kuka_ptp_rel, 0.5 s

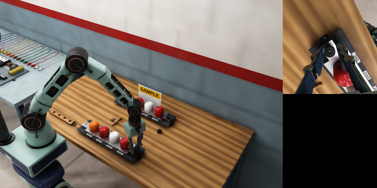R joints 44 35 -6 109 6 37 -124, 340 -351 68, 0 0 -100, -95 32 0, 35. Torso joints 440. Base. Camera -475 -1001 1190, 65 48 -59, 59 -81 -1

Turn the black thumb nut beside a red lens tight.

PTP_REL {A1 15.37, A2 0.65, A3 19.15, A4 0.30, A5 -18.46, A6 0.26, A7 -39.15}
